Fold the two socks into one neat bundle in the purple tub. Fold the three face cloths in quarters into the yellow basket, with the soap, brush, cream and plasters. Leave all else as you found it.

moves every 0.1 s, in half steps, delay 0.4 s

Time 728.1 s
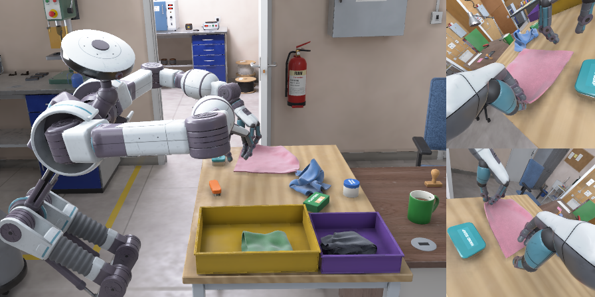C521 R510664659502600501591497542042t521527653i530589655m506589654e488593532 L525671715502600498423503564000t521455654i530435655m506436654e409606793

R501510507500504500500
R501512507e504498511
R500512504500502500500e504502511
R501512503e503504508
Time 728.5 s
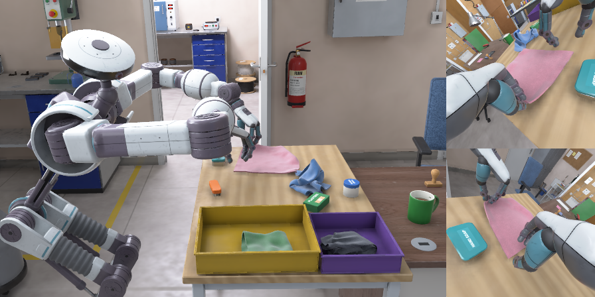C521 R510665660502600501592498540042t521527653i530589655m506589654e489595533 L525671715503600498423503564000t521455654i530435655m506436654e409606793

R501512503500502500500
R503510504
R501512503500502500500
R500512504
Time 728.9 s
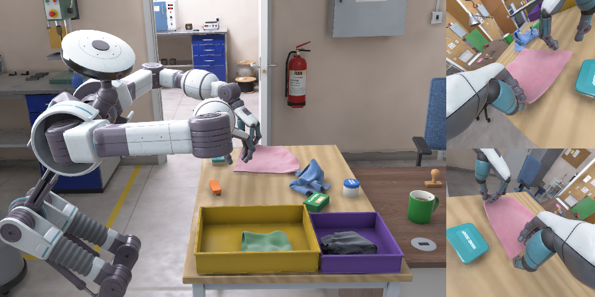C521 R510668661502600501592498538042t521527653i530589655m506589654e490596535 L525672715502600498423503564000t521455654i530435655m506436654e409607793

R500512504500502500500
R501512503
R501512503500502500500
R501512503
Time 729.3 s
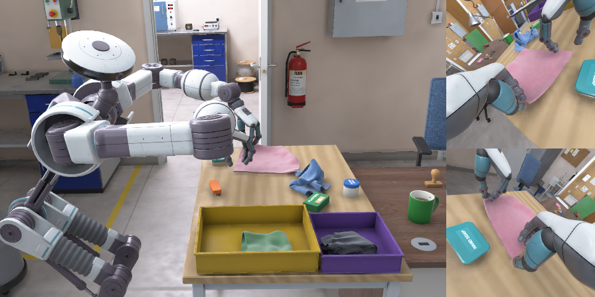C521 R510670662502600501593498537042t521527653i530589655m506589654e491597536 L525671715503600498423503564000t521455654i530435655m506436654e409606793

R501512503
R501510503501502498500
hold
R500502500500500500500
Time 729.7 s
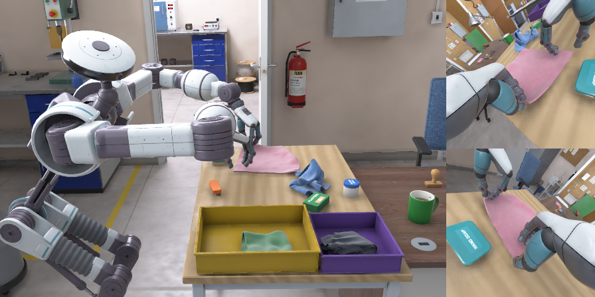C521 R510673663502600501593498536042t521527653i530589655m506589654e491599537 L525671715503600498423503564000t521455654i530435655m506436654e409606793

hold
R500500500
hold
R500502500
